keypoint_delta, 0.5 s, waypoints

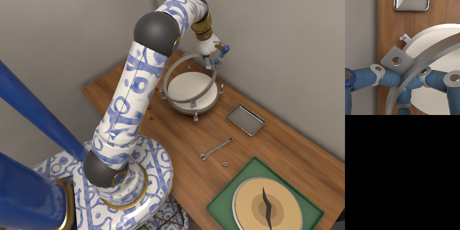R 125 634 663, 29 96 -1, -93 28 -25, 1, tips 0 -12 132, 5 6 132, -5 5 132. Base. Camera 1642, -6 83 55, 100 7 0

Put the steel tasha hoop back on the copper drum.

R529553502475509499464505496t500514489i482487480m519487480 B500500500
